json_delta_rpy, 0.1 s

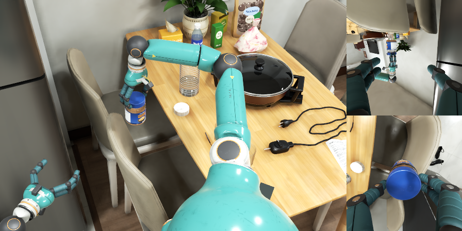R 494 -466 1025, 11 -1 -99, 37 93 3, 64, tips 0 -43 145, 12 37 146, -12 39 147. L 583 -104 985, 5 -100 -6, 99 4 13, 101, tips 0 59 145, 12 -59 147, -12 -59 147. Camera -60 474 1955, 29 -67 -68, -92 -39 0

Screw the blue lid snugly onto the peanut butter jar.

{"right": {"position": {"x": -15.7, "y": -22.7, "z": -4.3}, "rotation": {"roll": 0.2, "pitch": 0.4, "yaw": -3.4}, "grip": 0.39}}
